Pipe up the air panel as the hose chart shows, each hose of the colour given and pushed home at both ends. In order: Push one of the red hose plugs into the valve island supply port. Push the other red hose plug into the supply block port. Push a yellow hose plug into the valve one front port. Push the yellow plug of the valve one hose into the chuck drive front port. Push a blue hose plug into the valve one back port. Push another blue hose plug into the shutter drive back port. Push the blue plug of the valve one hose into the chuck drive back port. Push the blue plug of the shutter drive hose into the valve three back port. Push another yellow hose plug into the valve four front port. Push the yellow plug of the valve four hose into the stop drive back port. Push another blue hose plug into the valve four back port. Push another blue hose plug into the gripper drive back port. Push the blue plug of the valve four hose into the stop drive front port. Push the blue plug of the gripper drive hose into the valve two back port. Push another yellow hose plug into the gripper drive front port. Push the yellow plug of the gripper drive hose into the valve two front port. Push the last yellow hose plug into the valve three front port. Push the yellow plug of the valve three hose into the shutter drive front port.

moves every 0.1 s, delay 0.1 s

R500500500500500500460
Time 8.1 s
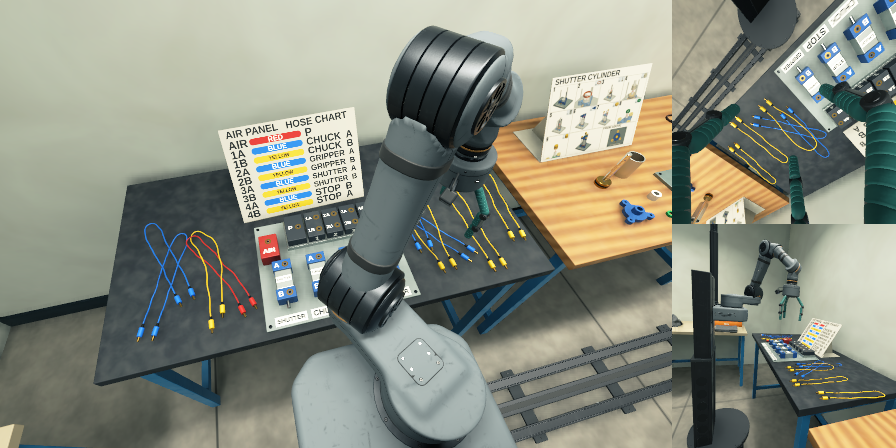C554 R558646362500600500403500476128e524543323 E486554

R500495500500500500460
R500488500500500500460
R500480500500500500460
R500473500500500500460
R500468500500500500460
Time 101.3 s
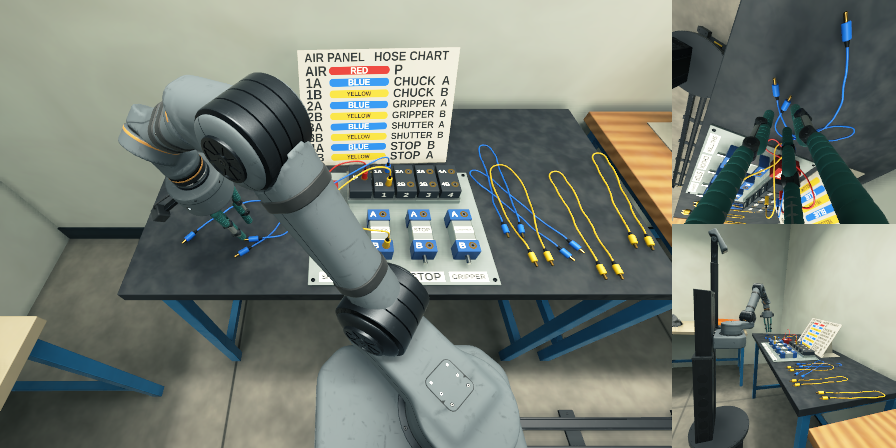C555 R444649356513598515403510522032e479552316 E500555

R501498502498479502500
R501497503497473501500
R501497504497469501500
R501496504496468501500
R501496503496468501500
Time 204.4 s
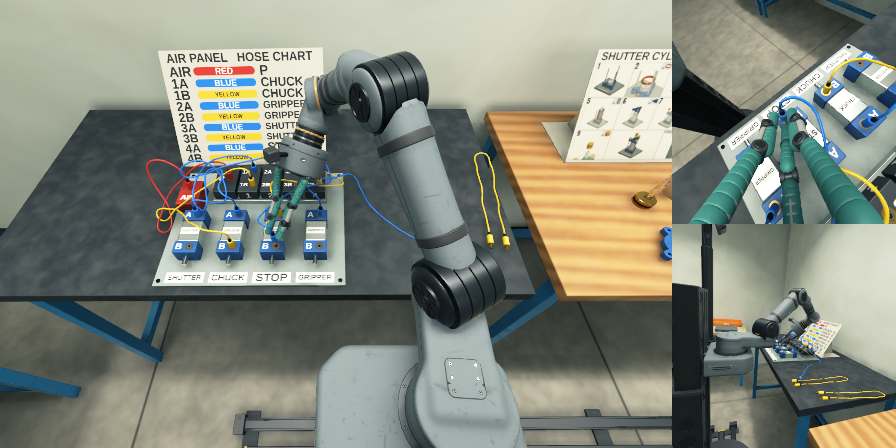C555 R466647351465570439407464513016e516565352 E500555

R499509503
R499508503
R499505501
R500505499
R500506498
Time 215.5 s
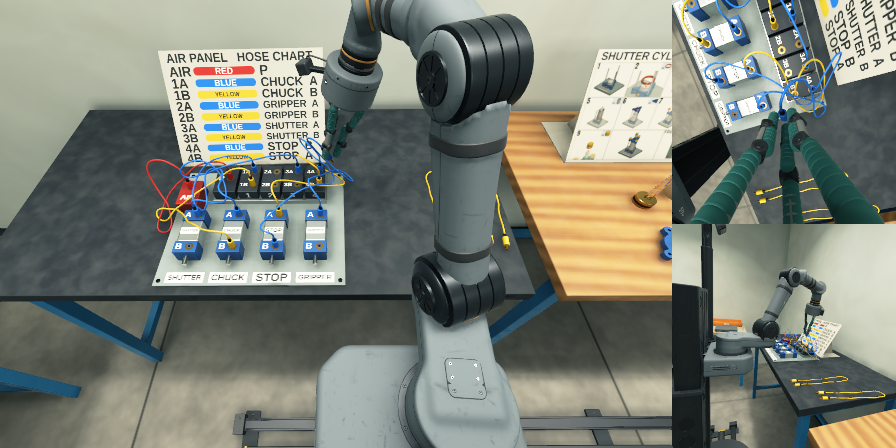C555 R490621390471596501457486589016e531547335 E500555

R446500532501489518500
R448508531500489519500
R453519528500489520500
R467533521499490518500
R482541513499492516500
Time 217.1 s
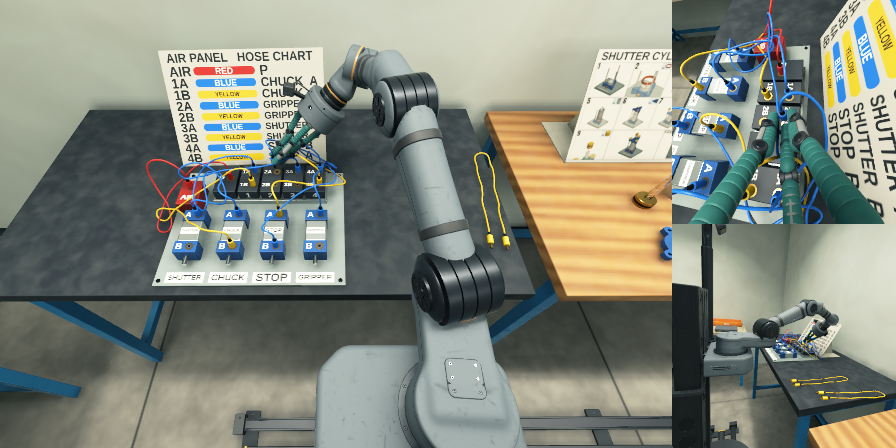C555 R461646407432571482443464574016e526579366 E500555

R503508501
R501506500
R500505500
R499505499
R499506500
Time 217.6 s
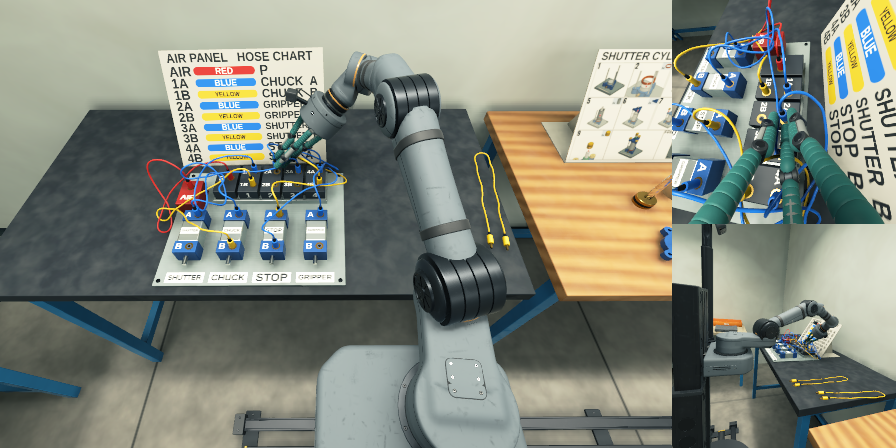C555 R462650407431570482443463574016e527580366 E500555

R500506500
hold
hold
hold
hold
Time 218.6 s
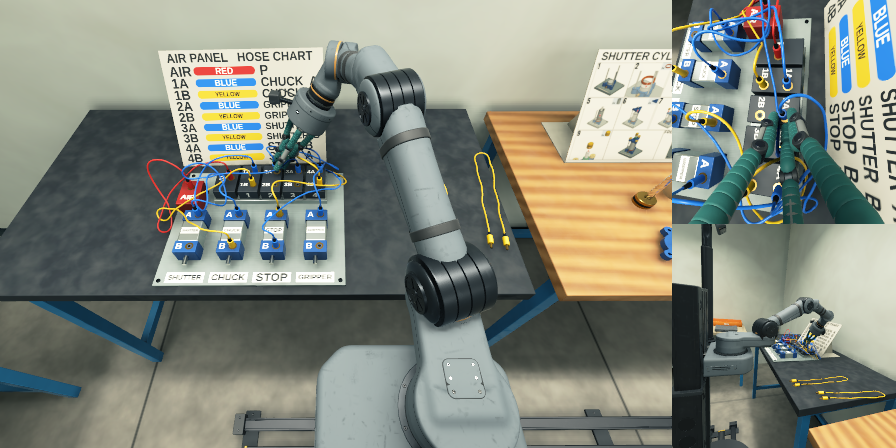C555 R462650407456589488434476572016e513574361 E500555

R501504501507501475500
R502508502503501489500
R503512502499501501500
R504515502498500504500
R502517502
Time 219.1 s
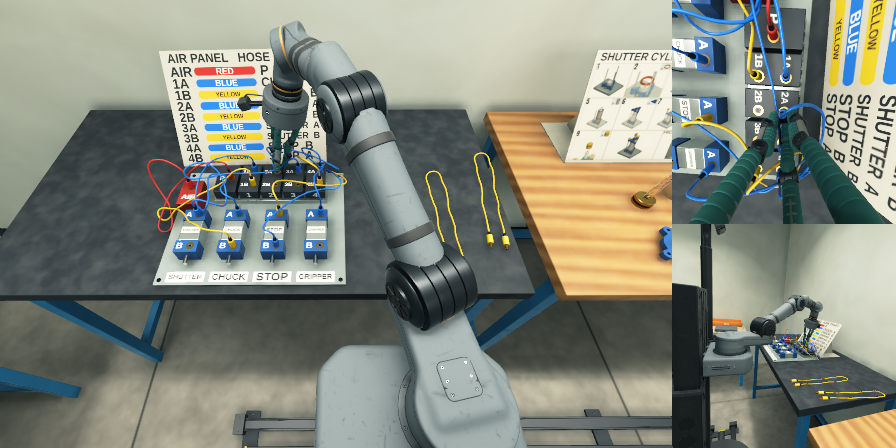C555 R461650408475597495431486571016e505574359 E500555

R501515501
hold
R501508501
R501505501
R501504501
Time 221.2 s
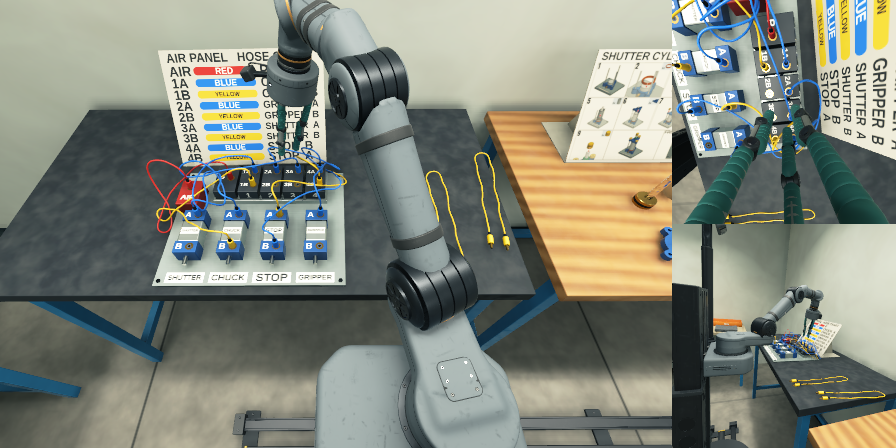C555 R473627401484599501449491585031e512556345 E500555

R554496467498524490500e529470466
R554500465497523491500
R553502465496523491500
R552502465495522491500
R552502465495522492500
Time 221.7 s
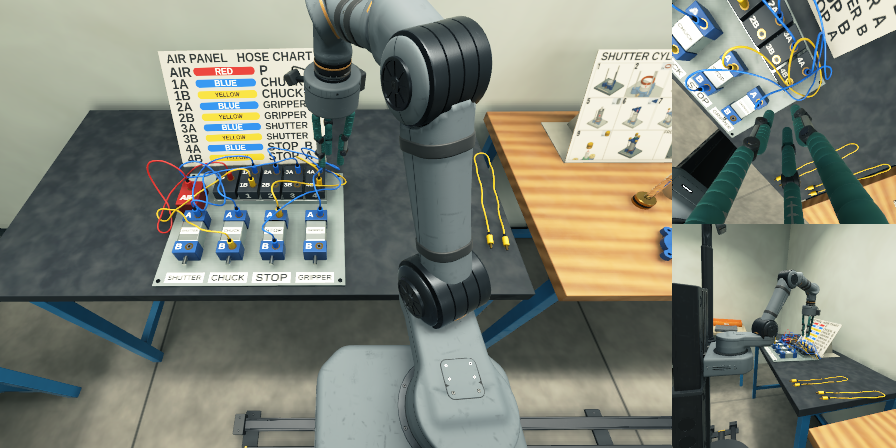C555 R501625382500600501489499599031e526543327 E500555

R553502464494522492500
R553501464493522492500
R552501465493522493500
R551502466493522494500
R552502465492523494500
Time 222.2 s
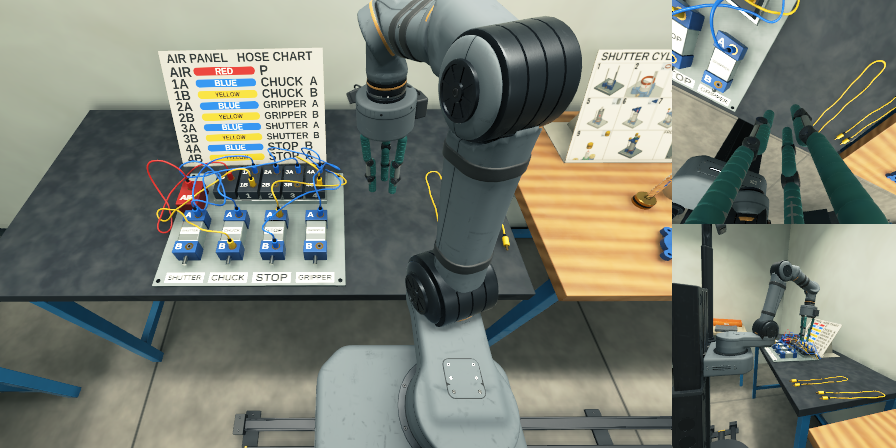C555 R529626363510599490530507595031e538539315 E500555

R552502465491523494500
R551504466491522495500
R547515469491523496500
R541528473491523496500
R530539481491520497500
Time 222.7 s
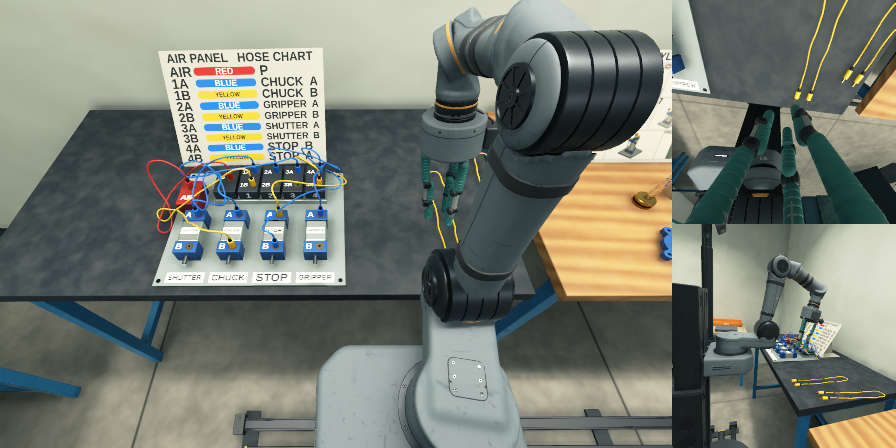C555 R555631346509595471568516572031e548539314 E500555

R519543488493517498500
R512539492495514498500
R509532493497511499500
R507523495498507499500
R505516497499505500500
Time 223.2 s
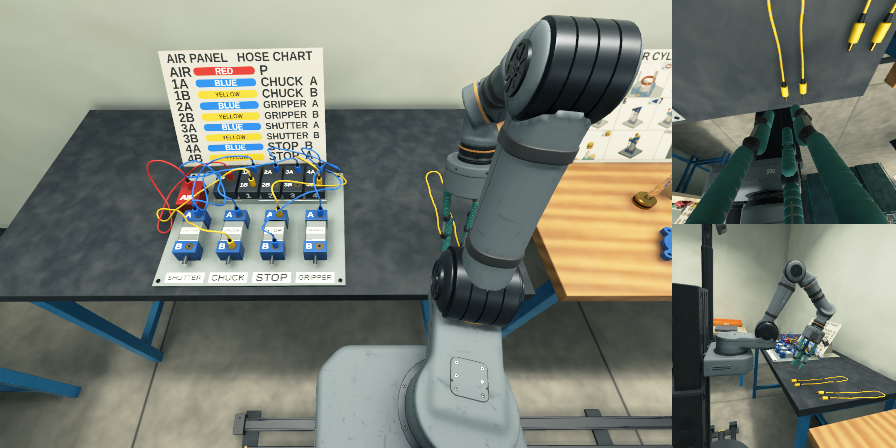C555 R564651339501591458585521548031e555544329 E500555

R503508499
hold
hold
hold
R499504501495500499500
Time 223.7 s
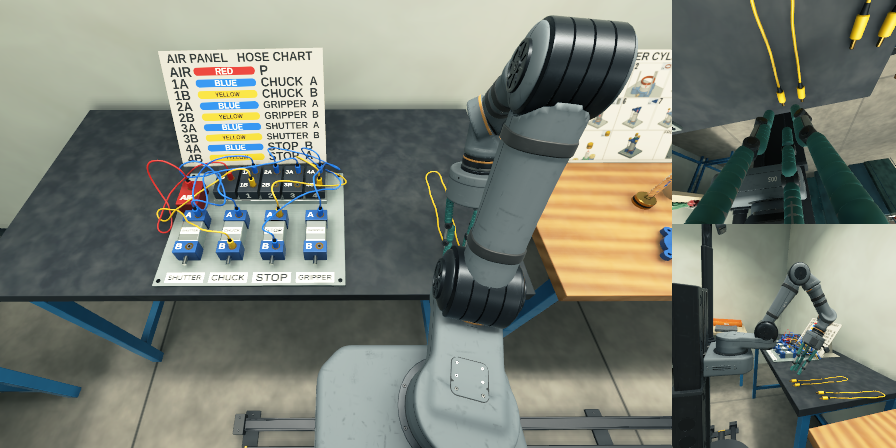C555 R565654339499591458586522545031e556545331 E500555

R499508501490501499500
R500513502485501500500
R500515502482501500500
R500517501483501500500
R500517501486501500500
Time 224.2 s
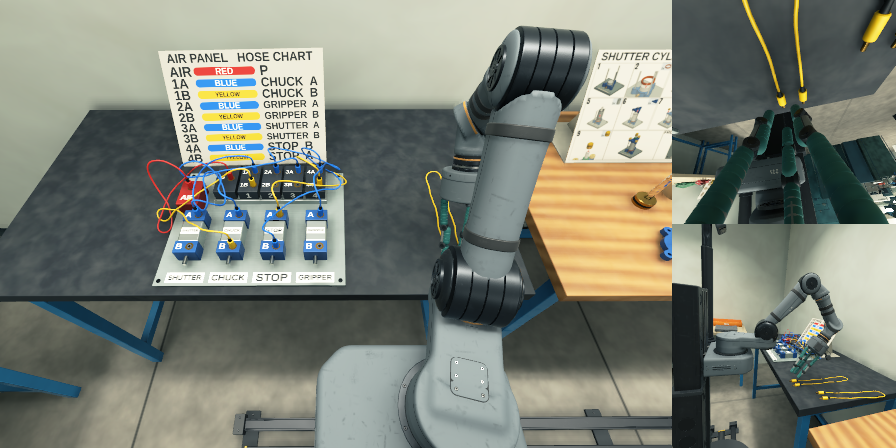C555 R565660340499578437587531537032e558559352 E500555

R500516501492500500500
R500513500
R499507499
hold
hold
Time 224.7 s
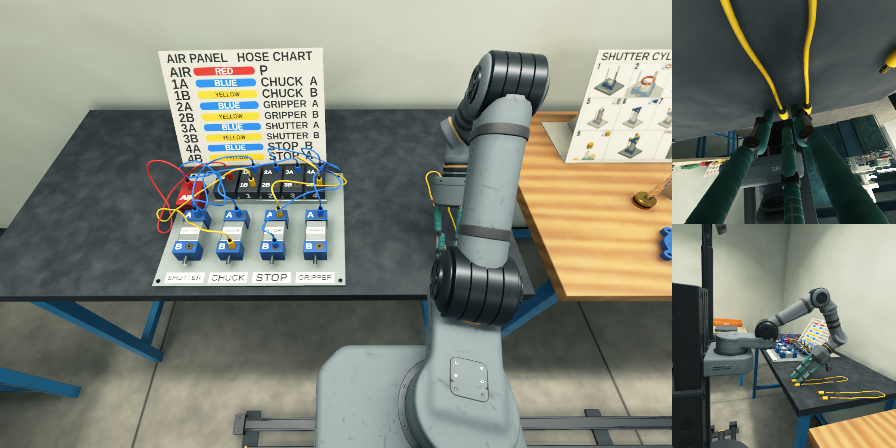C555 R565666340499571429587535534031e559566358 E500555

R500503500500500500490
R500504500500500500490
R500504500500500500490
R501503500501500500473
hold
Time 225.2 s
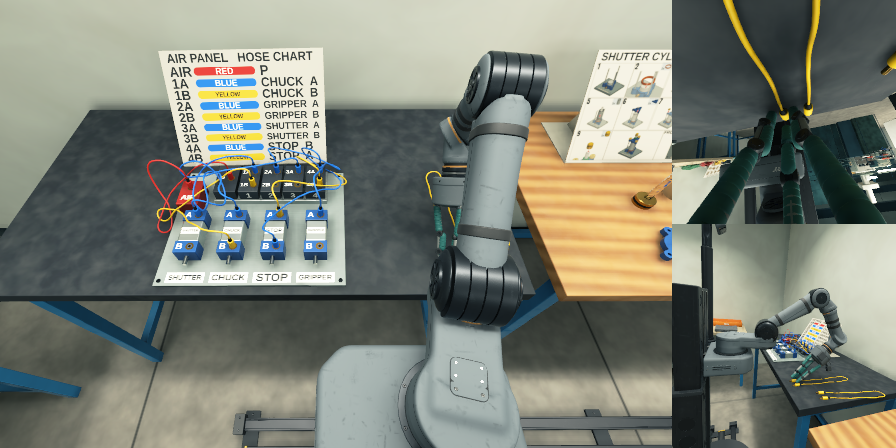C555 R565666340499570429587535533020e559567358 E500555

hold
hold
hold
R500491499502496500500
R499480499505491500500
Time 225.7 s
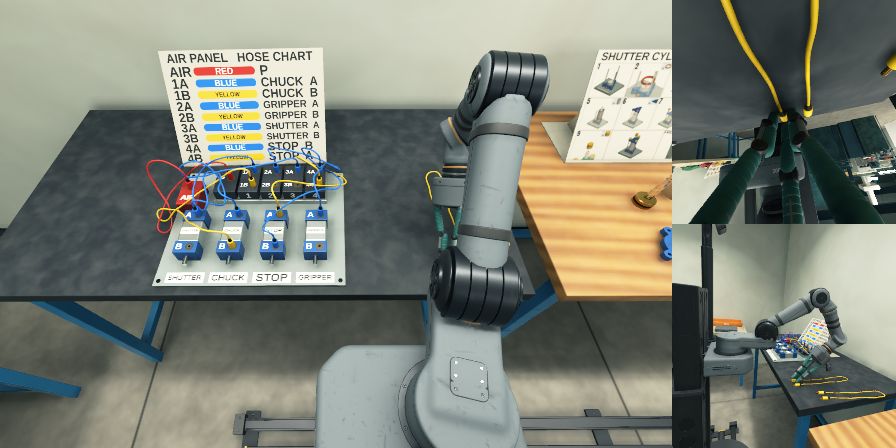C555 R565666340499571430587535534016e558565357 E500555

R498468499508486500500
R497459499509482501500
R497449499511478503500
R497443499512475504500
R495443498513474506500e492472426
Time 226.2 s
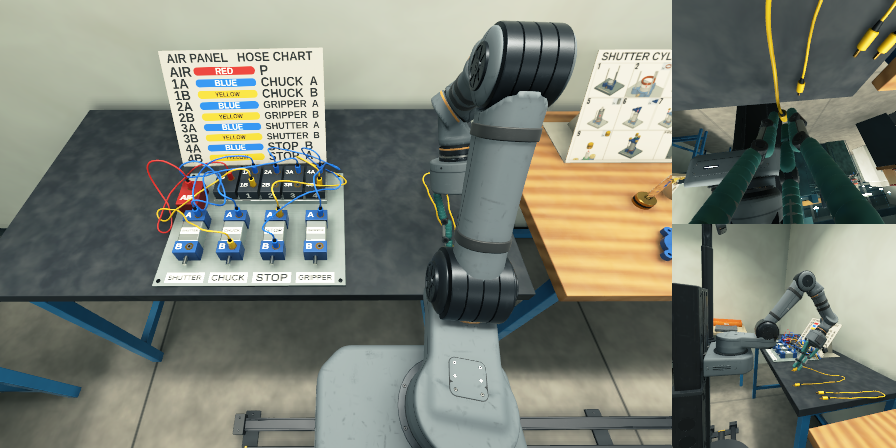C555 R564645340517584448569527567016e548543328 E500555

R491447500512473507500e499483428
R483461501511472509500e500492439
R473476503510471511500
R465489504510471513500
R462496505509471514500
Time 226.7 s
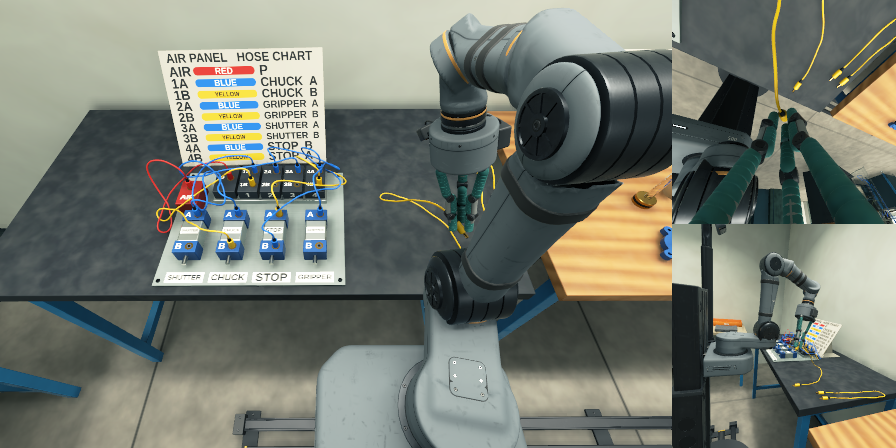C555 R554623341521596482521513597016e548538296 E500555

R461498506508471515500
R460498507507471517500e517502485
R459498506505471518500e519500494
R459498506503471519500
R458498507501471519500
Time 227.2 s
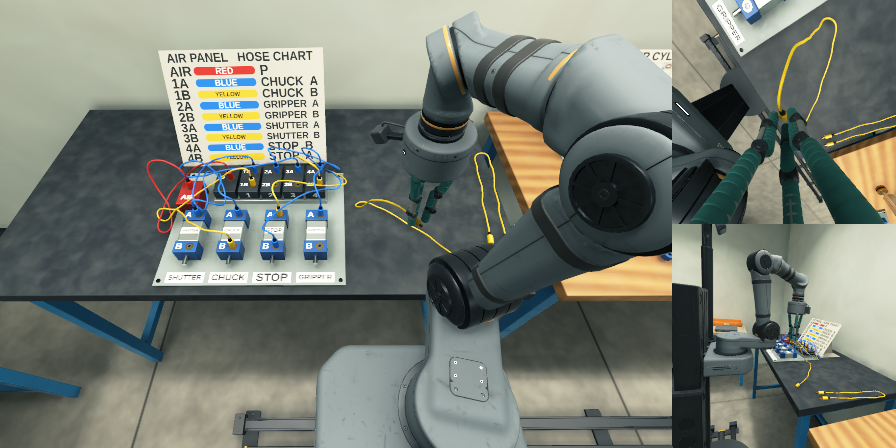C555 R532622344497600500465499594016e554539289 E500555

R458499508500470518500
R458499508498471518500
R458498508496471518500
R457498508494471518500
R457501508492471517500
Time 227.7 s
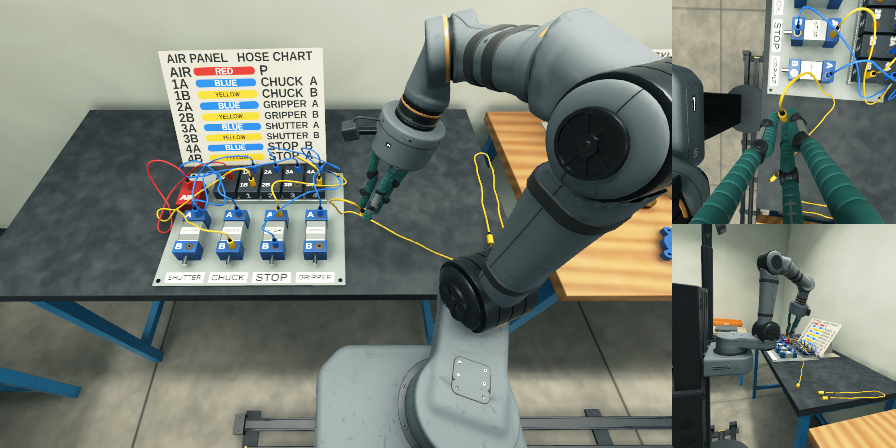C555 R510621348469594486423484562016e551538307 E500555

R462511507491471516500
R468522506490472515500
R478534505489476512500
R487542503490479509500
R492541502492483507500
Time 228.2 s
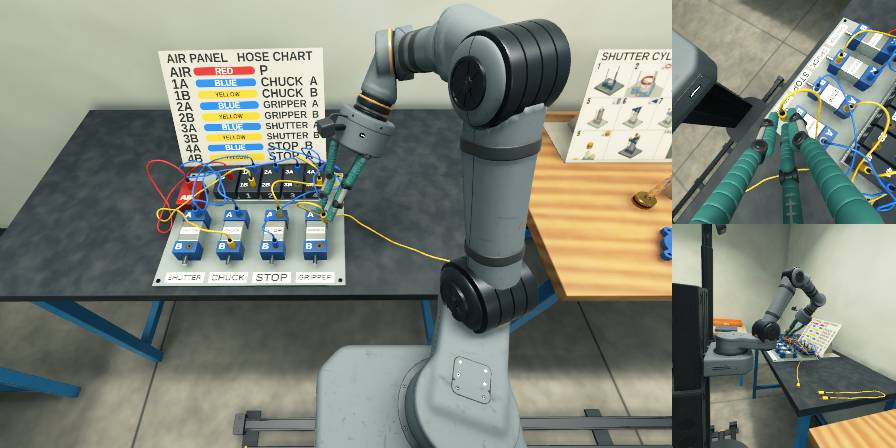C555 R493633350464579450407470521016e537552340 E500555

R495535501494487505500
R497526501496490503500
R498518501497493502500
R499509501
R500503500
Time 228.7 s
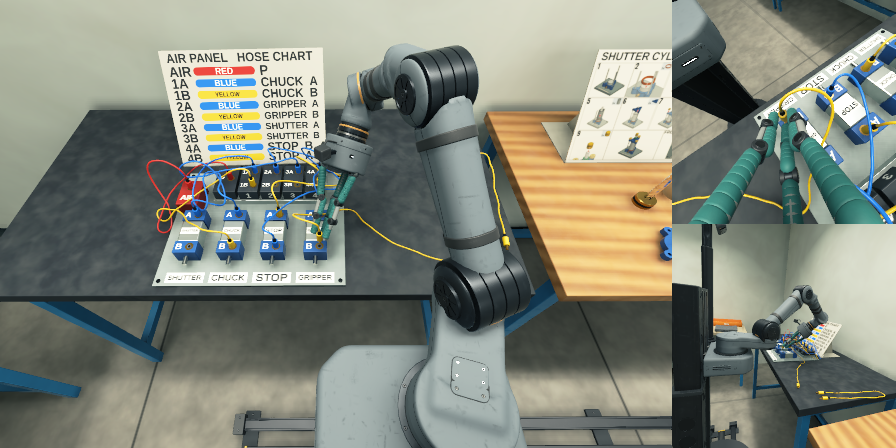C555 R491648351470570435407465505016e530564353 E500555

hold
hold
R499503502500500499500
R498507504
R499507503500500499500
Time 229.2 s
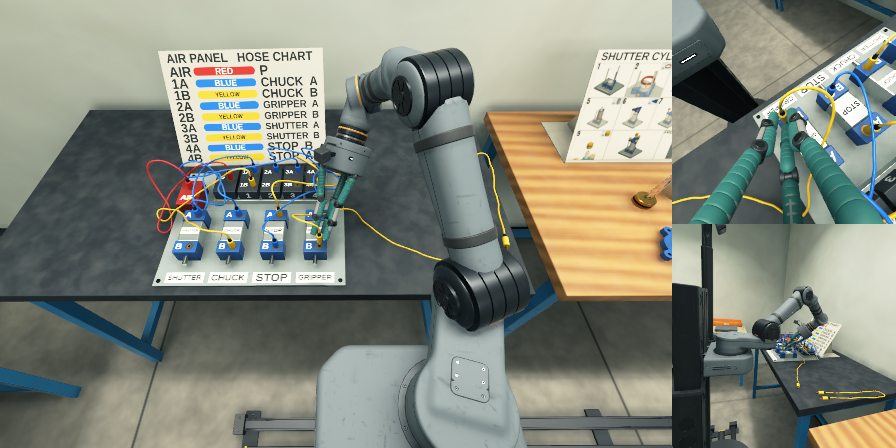C555 R490649351471571436406465505016e530565353 E500555

R500506500
R500505499
R500505499
R500505499
R500506500
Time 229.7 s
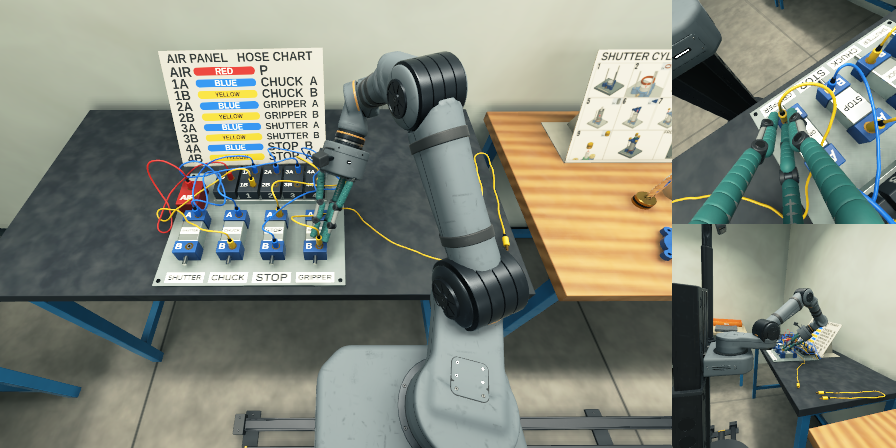C555 R490652352471571436406466505016e529566354 E500555

hold
hold
hold
hold
R500501500510499495500
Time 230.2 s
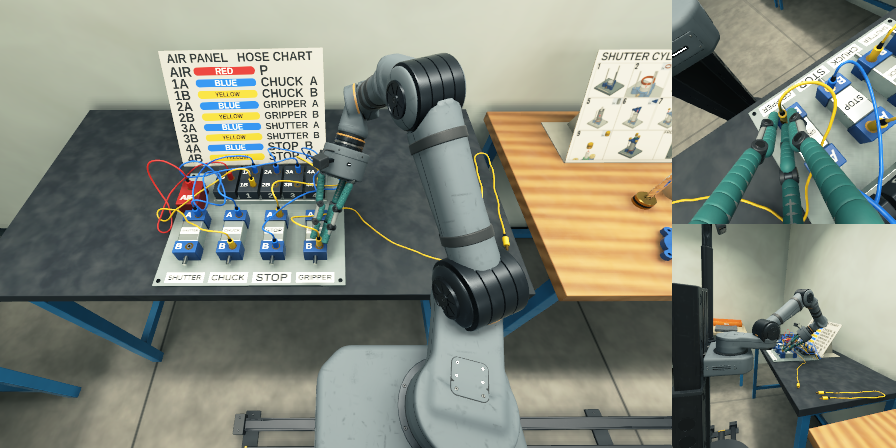C555 R490653352471571436406466505016e529566355 E500555

R500500500520499490500
R501500500526499487500
R502500501528499487500
R502501502526499487500
R502502502522499489500
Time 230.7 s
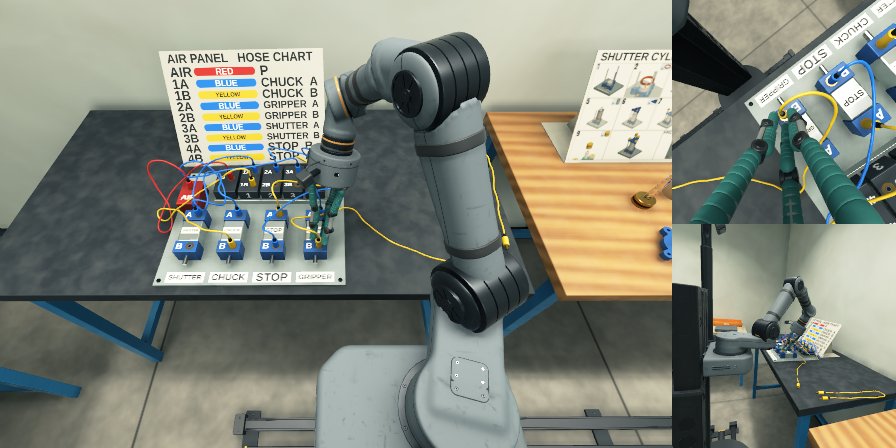C555 R490652351487594469401484494016e527548332 E500555

R502506503509499495500
R502510503497499501500
R502514503495500502500
R502514502
R501511501
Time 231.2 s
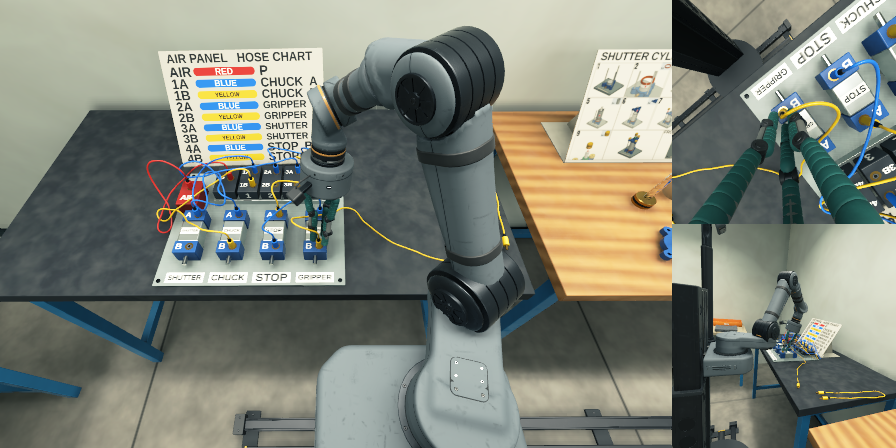C555 R489653351490597476401488493016e526548331 E500555

R501511501501500498500
R501507501
R501504501
R501503501
hold
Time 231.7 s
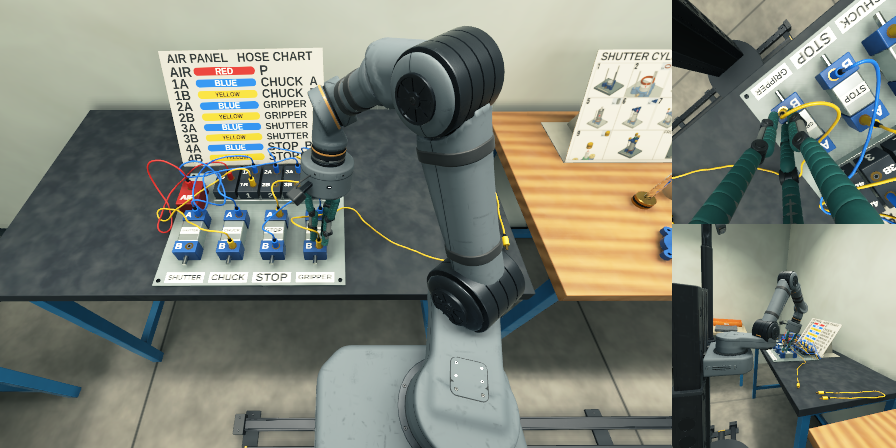C555 R490653351490597477401488493016e526548330 E500555

hold
R501502501
R501502501500500499510
hold
R501501501
hold
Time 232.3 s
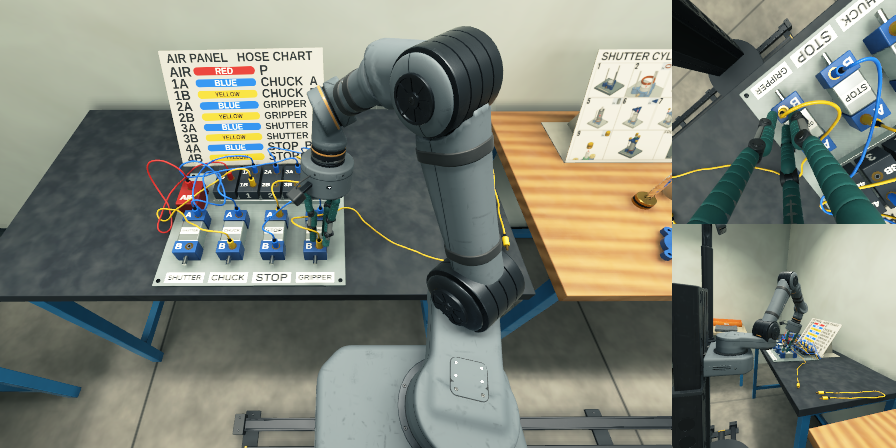C555 R490653351491597477401489493027e526548330 E500555

R500498500501500500505
R501491502
R502482503
R504470503501502499500
R506460503502506499500
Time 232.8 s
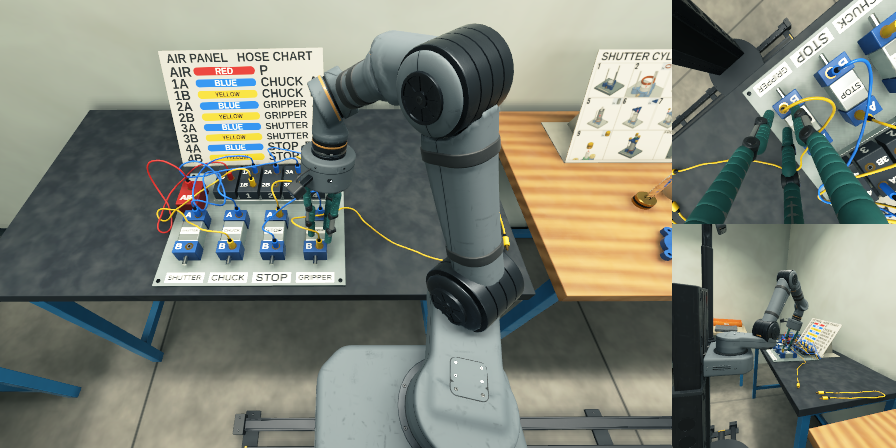C555 R491645352491597479401490494032e529545327 E500555

R513453501504511498500
R523452499506516496500
R538466496507521494500
R552483493507525492500
R560495491507527491500e537495465
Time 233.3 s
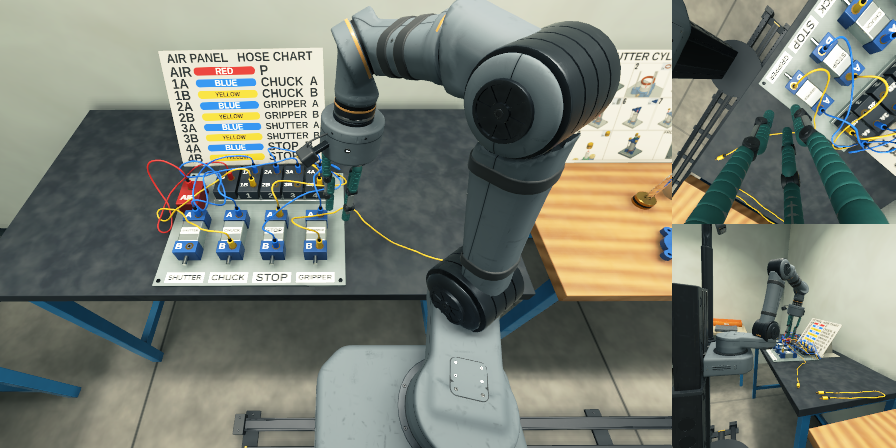C555 R507625351494600493403496525032e544539309 E500555

R562500490507527490500
R562501490506526490500
R560501490505525489500
R560502490503526488500e519501483
R560502491502526488500e521500491
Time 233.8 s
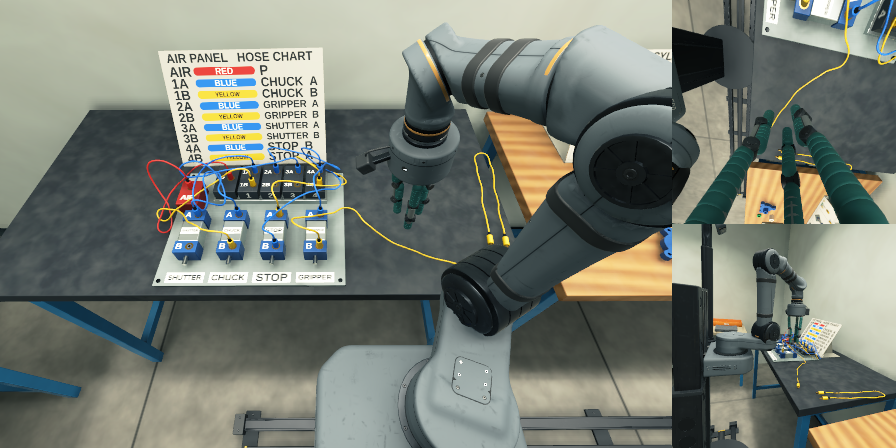C555 R540625346511599503427506568032e560538293 E500555

R561502491501526488500e520499497
R559505490501526487500e513499500
R552517491500526487500
R543530494499524488500
R530539496498519491500
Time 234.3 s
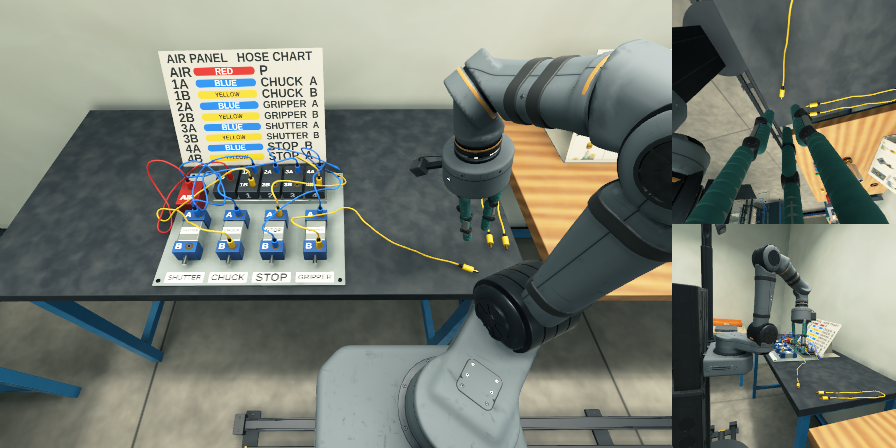C555 R569633341532595494470517594032e564538296 E500555

R518542497499515493500
R510538498499511495500
R506532499499508496500
R505524499500506497500
R503516499501504498500
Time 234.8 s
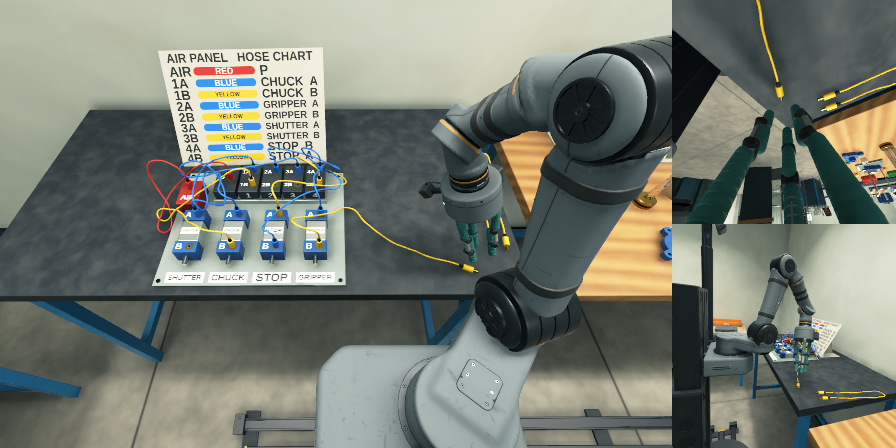C555 R576652340539591483492522597032e559541314 E500555

R501508499
R500502500
hold
hold
R499504500498500496500
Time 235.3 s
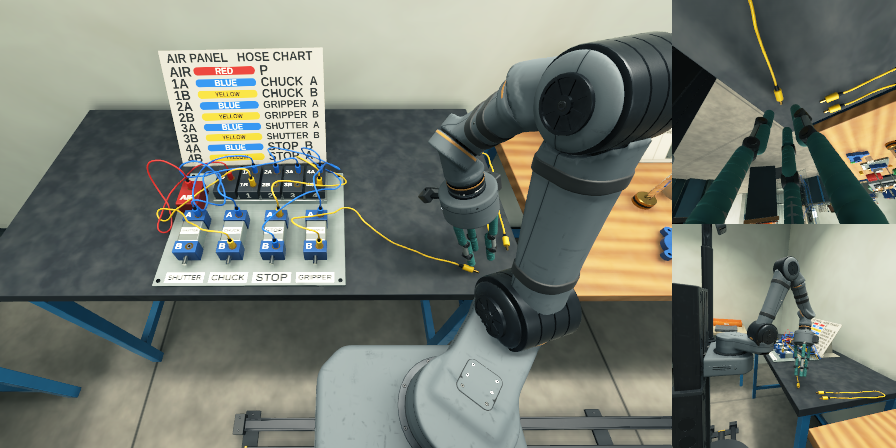C555 R576654340539591483493521598032e558542316 E500555

R498509500495501491500
R496513501494501486500
R496516501493501483500
R496517499493500484500
R496517500494500487500
